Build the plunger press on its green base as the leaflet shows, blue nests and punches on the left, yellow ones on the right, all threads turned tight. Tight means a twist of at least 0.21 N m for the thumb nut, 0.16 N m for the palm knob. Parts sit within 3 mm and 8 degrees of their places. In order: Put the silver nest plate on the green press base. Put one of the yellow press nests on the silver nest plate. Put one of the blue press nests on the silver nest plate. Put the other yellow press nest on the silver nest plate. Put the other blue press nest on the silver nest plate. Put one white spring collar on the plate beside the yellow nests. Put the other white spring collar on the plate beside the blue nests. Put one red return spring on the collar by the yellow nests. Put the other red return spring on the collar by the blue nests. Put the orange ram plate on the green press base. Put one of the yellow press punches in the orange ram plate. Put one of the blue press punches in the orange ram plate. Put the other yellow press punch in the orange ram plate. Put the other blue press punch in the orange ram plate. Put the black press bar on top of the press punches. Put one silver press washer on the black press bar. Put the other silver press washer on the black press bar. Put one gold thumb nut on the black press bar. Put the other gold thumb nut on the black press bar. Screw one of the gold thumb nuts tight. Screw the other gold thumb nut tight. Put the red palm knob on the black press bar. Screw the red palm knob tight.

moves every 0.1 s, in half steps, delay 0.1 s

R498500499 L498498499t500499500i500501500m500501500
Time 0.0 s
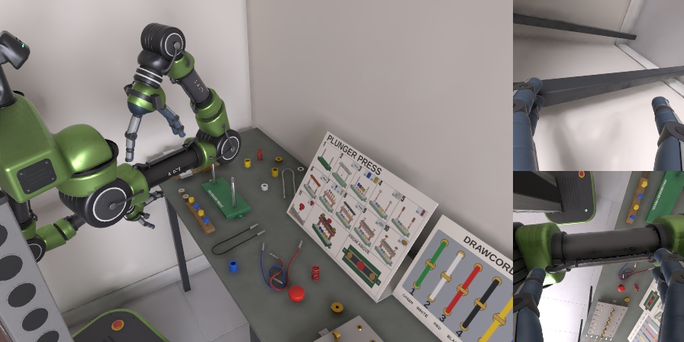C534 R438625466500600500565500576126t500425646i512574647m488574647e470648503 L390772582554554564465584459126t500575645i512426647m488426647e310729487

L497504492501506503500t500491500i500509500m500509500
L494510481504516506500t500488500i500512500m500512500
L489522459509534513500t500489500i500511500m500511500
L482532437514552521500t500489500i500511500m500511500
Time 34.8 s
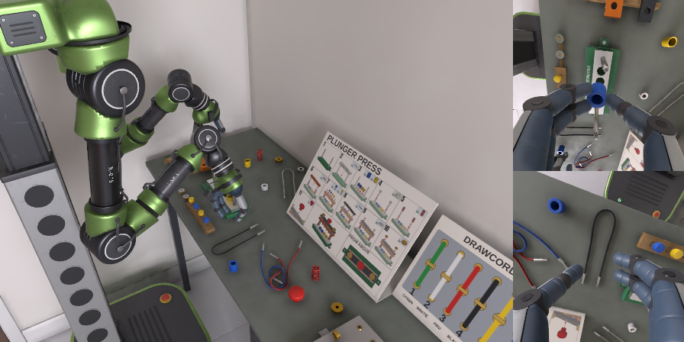C534 R478695479498600500421499562036t500473646i512526647m488526647e408670433 L458675545501600501586499551014t500516645i512485646m488485646e376673544

R504532434498548498500 L495604489
R502532434498548498500 L496608498
R502534432498548498500 L498606500i500508498
R504532434498548498500 L498592500t500493498
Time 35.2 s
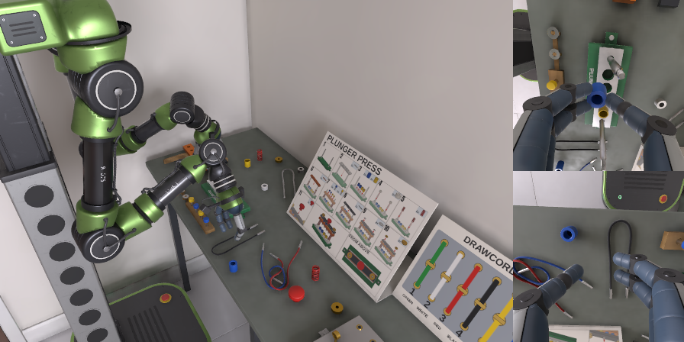C534 R479701467499600500442499581036t500473646i512526647m488526647e402669434 L458693543500600500587500550014t500516645i512485646m488485646e366673545

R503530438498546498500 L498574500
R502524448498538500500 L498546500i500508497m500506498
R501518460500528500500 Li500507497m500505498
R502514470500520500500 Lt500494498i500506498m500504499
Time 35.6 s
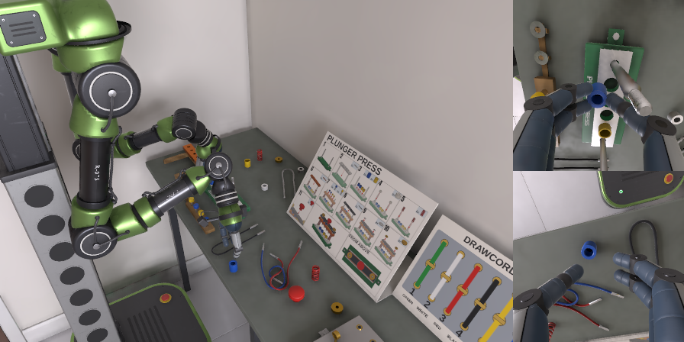C534 R479706457500600500464500593036t500473646i512526647m488526647e398668437 L458705543500600500587500550014t500517645i512485647m488486646e361673546

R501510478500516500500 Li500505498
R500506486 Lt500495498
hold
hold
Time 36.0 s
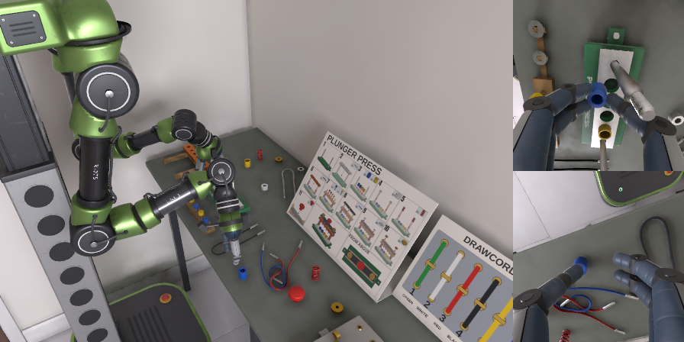C534 R480708454499600500473499596036t500473646i512526647m488526647e397668439 L458705543500600500587500550015t500517645i512485646m488485646e360673546

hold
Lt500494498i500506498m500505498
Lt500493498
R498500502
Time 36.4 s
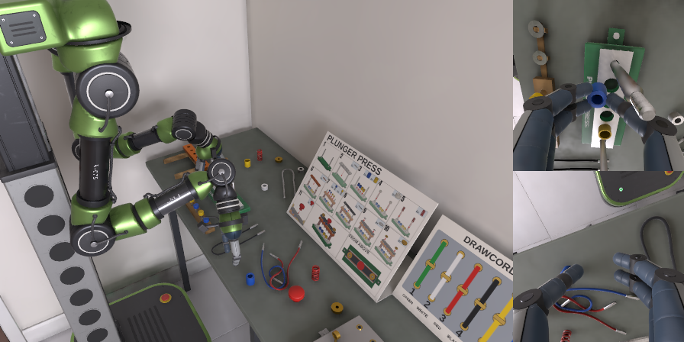C534 R480708454499600500473500596036t500473646i512526647m488526647e397668439 L458705543500600500587500550015t500517645i512485646m488486646e360673546

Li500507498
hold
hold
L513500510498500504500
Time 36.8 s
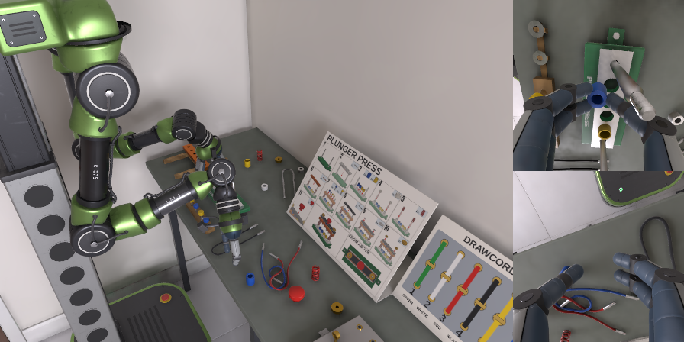C534 R480708454499600500473500596036t500473646i512526647m488526647e397668439 L458705543500600500587500550014t500517645i512485647m488486646e360673546

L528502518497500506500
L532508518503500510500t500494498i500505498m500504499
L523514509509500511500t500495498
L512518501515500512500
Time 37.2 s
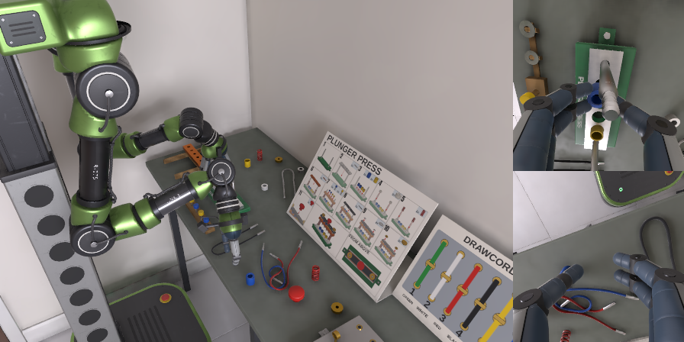C534 R480708454499600500473500596036t500473646i512526647m488526647e397668439 L462706545496600500587503550015t500517645i512485647m488485646e365673546

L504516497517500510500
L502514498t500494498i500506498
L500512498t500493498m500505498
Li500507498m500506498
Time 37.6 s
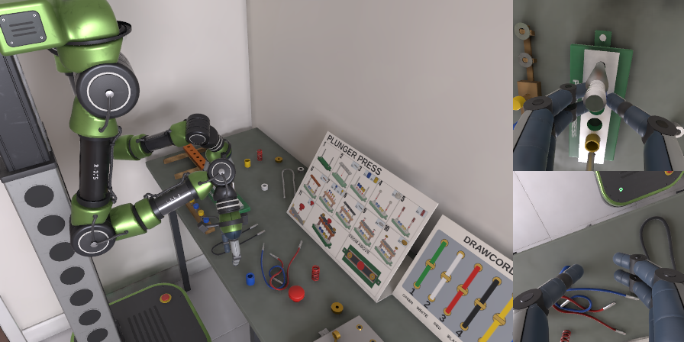C534 R480708454499600500473500596036t500473646i512526647m488526647e397668439 L463709545491599508586504550015t500517645i512485646m488485646e370673545

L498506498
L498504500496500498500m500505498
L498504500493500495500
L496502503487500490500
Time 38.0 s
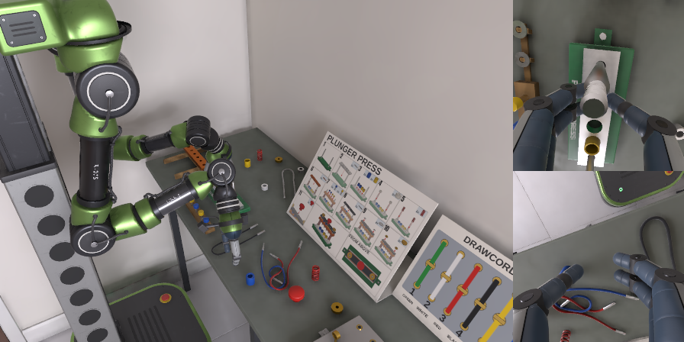C534 R480708454499600500473500596036t500473646i512526647m488526647e397668439 L463710545491599508586504550014t500517645i512485647m488486646e370673545

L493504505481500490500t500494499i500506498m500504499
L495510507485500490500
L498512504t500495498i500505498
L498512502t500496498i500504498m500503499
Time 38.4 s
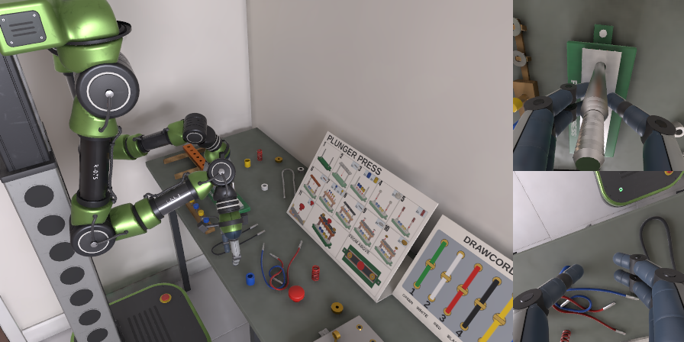C534 R480708454499600500473500596036t500473646i512526647m488526647e397668439 L462711546496600499587504550015t500517646i512485647m488485646e366673545

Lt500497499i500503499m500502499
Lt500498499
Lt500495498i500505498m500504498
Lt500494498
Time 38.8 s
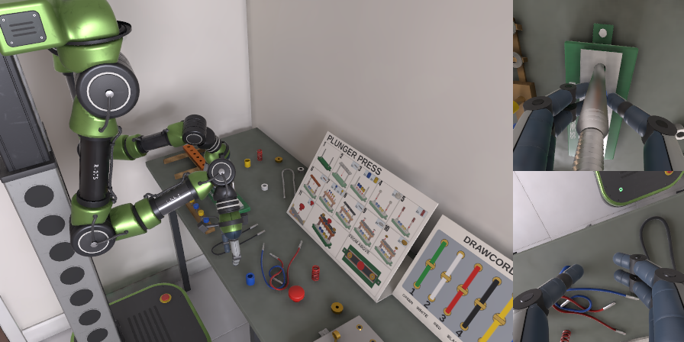C534 R480708454499600500473500596036t500473646i512526647m488526647e397668439 L462713546497600498587503550016t500518645i512485646m488485646e365673545

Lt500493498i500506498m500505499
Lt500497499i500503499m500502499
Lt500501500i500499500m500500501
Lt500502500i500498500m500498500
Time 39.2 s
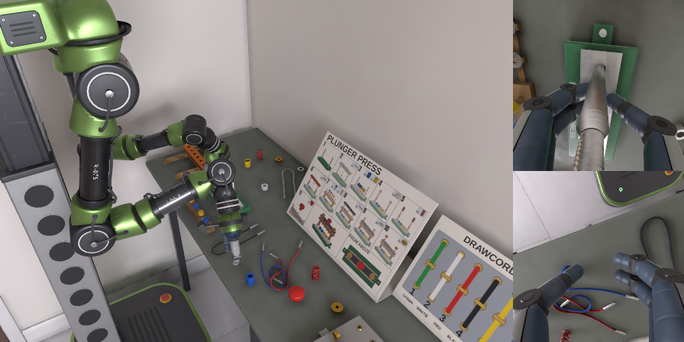C534 R480708454499600500473500596036t500473646i512526647m488526647e397668439 L462713546497600499587503550015t500518645i512485646m488485646e365673546

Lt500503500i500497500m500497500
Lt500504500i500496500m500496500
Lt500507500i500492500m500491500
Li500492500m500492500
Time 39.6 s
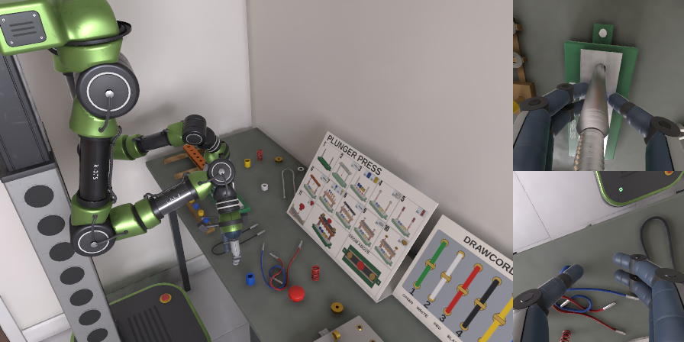C534 R480708454499600500473500596036t500473646i512526647m488526647e397668439 L462713546497600499587503550023t500521645i512481646m488482646e365673545

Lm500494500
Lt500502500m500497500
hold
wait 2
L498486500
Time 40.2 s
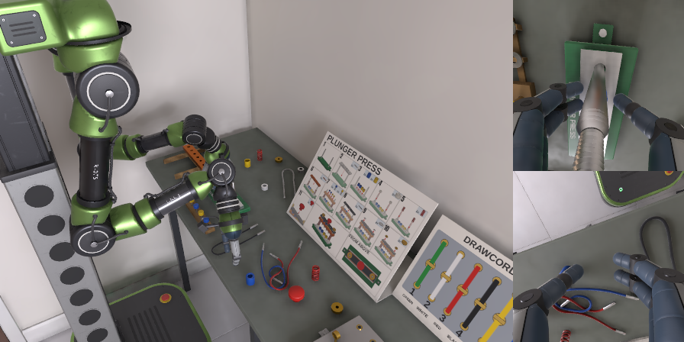C534 R480708454499600500473500596036t500473646i512526647m488526647e397668439 L462713546497600499587503550035t500527645i512474646m488474646e365673545

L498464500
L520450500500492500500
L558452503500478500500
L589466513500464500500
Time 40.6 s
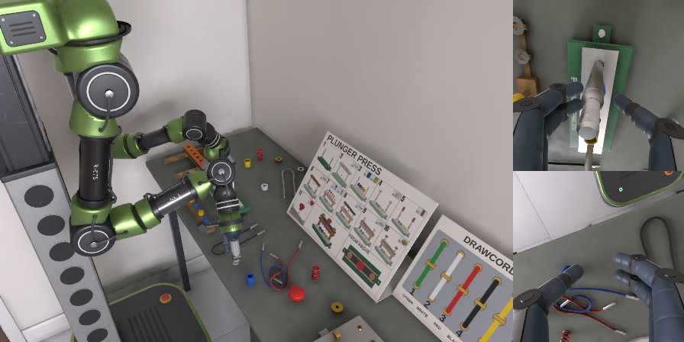C534 R479708454499600500473500596036t500473646i512526647m488526647e397668439 L464707546497600498585503552035t500527645i512474646m488474646e366673545

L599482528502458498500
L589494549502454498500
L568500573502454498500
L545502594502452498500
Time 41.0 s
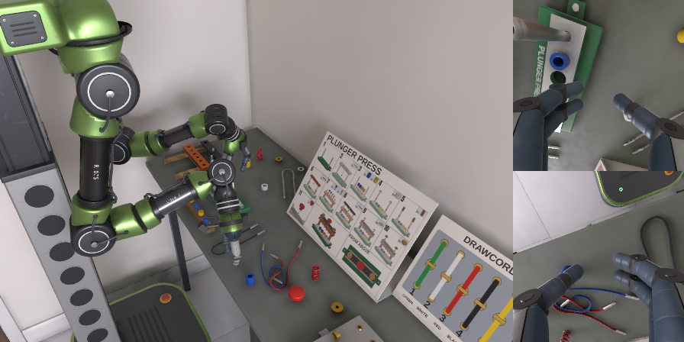C534 R480708454499600500473500596036t500473646i512526647m488526647e397668439 L480704551498600498570503571035t500527645i512474646m488474646e384672544

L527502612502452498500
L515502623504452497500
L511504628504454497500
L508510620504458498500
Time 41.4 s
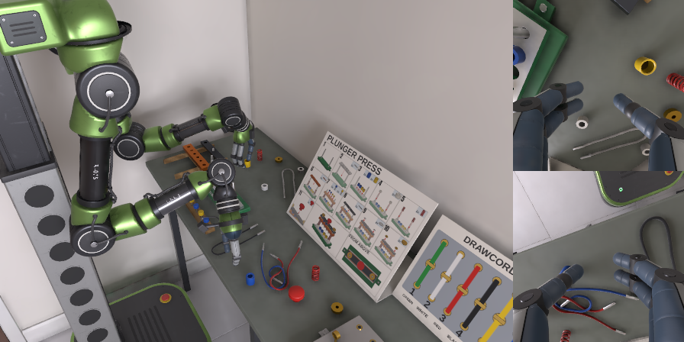C534 R480708454499600500473500596036t500473646i512526647m488526647e397668439 L485705570499600499548501588035t500527645i512474646m488474646e393670547

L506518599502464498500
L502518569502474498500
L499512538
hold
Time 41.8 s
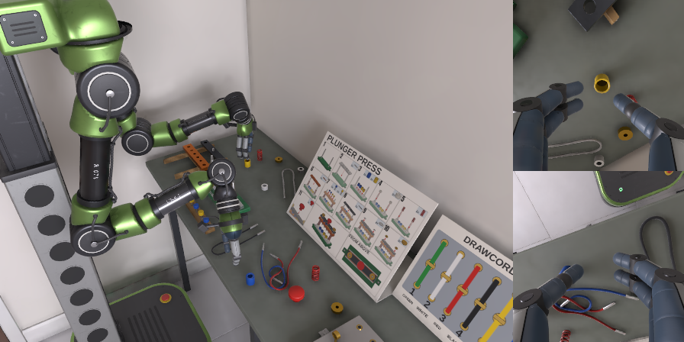C534 R480708454499600500473500596036t500473646i512526647m488526647e397668439 L486708586500600500530500595035t500527645i512474646m488474646e398668551

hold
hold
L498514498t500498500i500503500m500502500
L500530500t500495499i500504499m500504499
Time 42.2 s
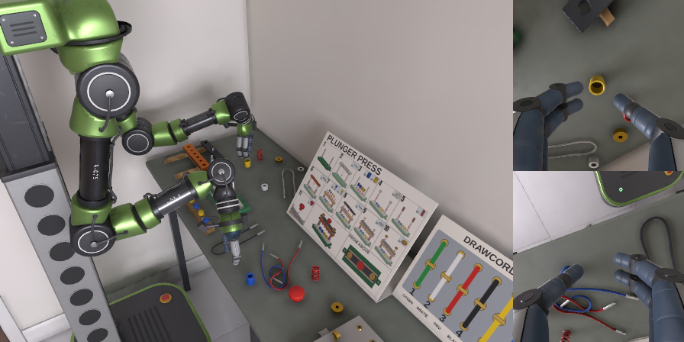C534 R480708454499600500473500596036t500473646i512526647m488526647e397668439 L486708587500600500529500596035t500527645i512474646m488474646e398668552

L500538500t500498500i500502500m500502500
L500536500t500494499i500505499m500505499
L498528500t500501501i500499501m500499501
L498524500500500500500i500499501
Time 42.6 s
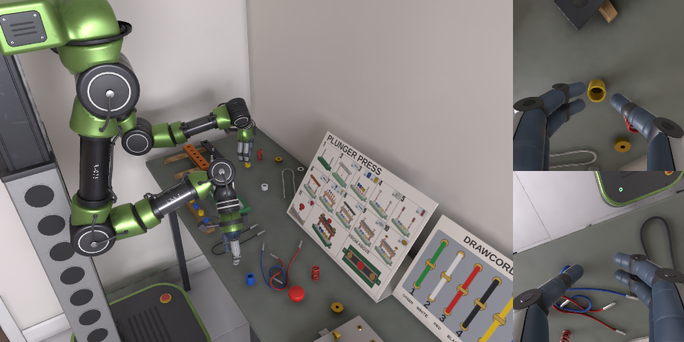C534 R480708454499600500473500596036t500473646i512526647m488526647e397668439 L487714587500600500529500596027t500522645i512478646m488478646e398668552

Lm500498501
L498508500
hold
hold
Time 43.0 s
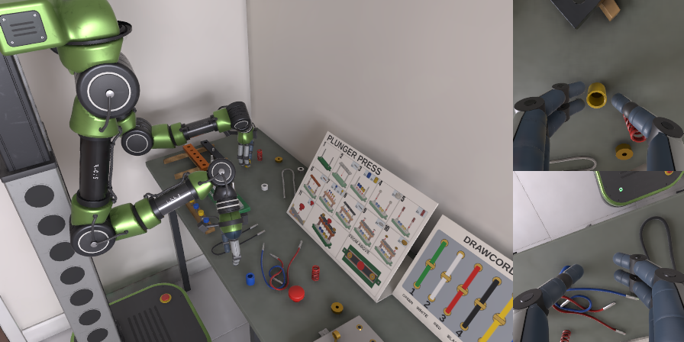C534 R480708454499600500473500596036t500473646i512526647m488526647e397668439 L487717587500600500529500596031t500524646i512476647m488477647e397668551

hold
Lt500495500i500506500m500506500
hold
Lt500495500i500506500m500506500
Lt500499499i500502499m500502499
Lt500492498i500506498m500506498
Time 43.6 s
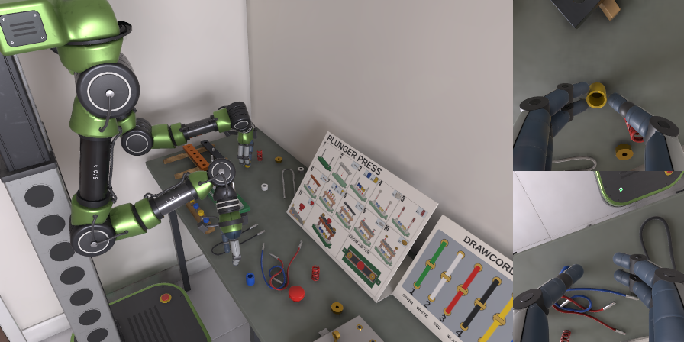C534 R480708454499600500473500596036t500473646i512526647m488526647e397668439 L487717587500600500529500596021t500520646i512482647m488482647e397668551

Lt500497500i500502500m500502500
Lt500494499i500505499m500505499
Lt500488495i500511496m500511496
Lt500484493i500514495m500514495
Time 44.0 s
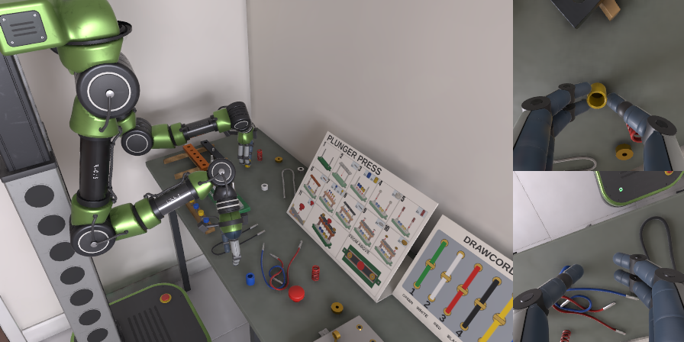C534 R480708454499600500473500596036t500473646i512526647m488526647e397668439 L487717587500600500529500596017t500517645i512483647m488484647e397668551

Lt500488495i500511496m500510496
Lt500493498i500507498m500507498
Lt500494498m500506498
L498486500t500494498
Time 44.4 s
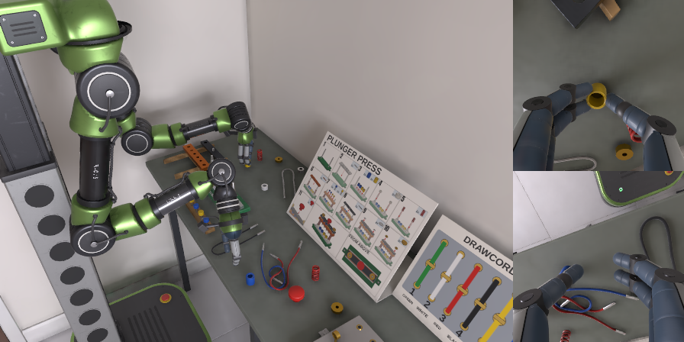C534 R480708454499600500473500596036t500473646i512526647m488526647e397668439 L487717587500600500529500596014t500516644i512484646m488485646e397668551

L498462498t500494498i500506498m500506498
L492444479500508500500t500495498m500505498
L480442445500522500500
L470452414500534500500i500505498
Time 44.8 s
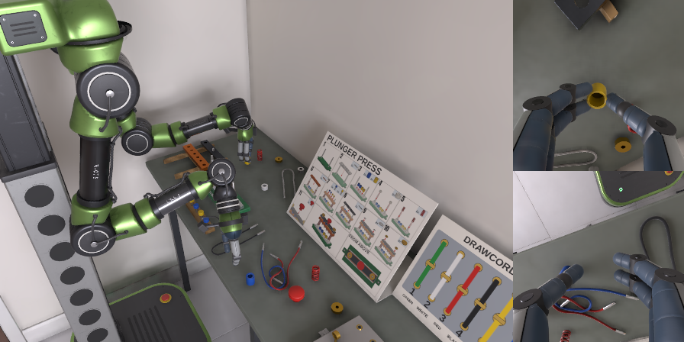C534 R480708454499600500473500596036t500473646i512526647m488526647e397668439 L486712586500600500530500596015t500517645i512484646m488485646e397668551

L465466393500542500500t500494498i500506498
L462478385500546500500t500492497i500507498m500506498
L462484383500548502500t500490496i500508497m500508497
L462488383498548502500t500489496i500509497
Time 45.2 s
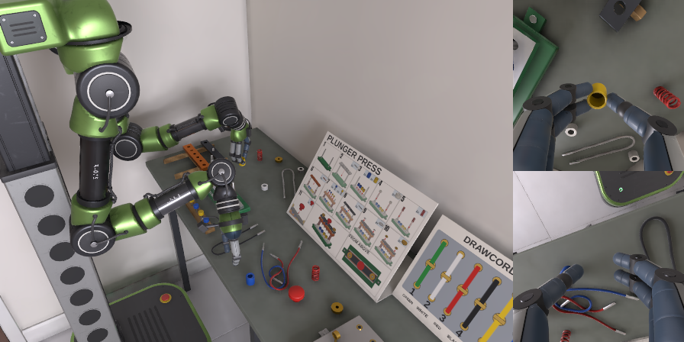C534 R480708454499600500473500596036t500473646i512526647m488526647e397668438 L481705570500600501550499587015t500517645i512485646m488485646e389671547

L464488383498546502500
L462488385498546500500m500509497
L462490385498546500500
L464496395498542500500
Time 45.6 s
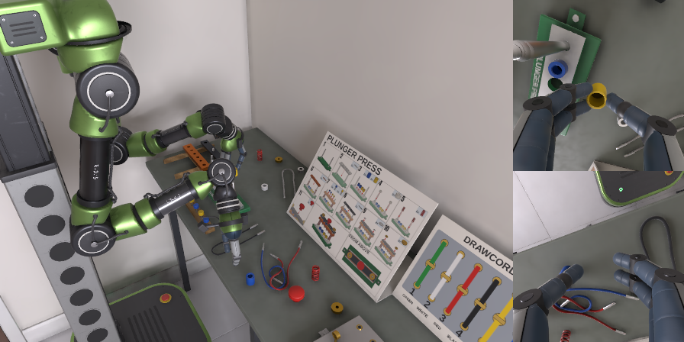C534 R480708454499600500473500596036t500473646i512526647m488526647e397668439 L476704550500600501571500570014t500516644i512485646m488485646e380672544

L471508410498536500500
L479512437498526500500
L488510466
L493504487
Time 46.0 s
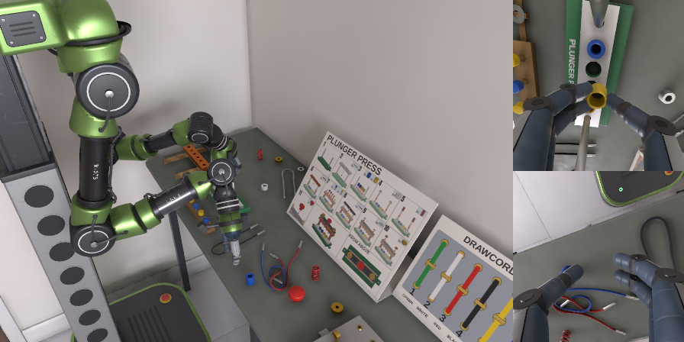C534 R480708454499600500473500596036t500473646i512526647m488526647e397668439 L470704534500600501585500552014t500516644i512485646m488485646e375673544

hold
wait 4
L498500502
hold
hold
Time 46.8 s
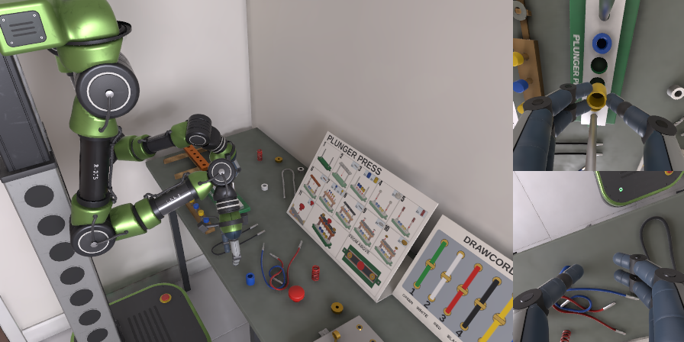C534 R480708454499600500473500596036t500473646i512526647m488526647e397668439 L470705533500600500586500551014t500516644i512485646m488485646e374673544

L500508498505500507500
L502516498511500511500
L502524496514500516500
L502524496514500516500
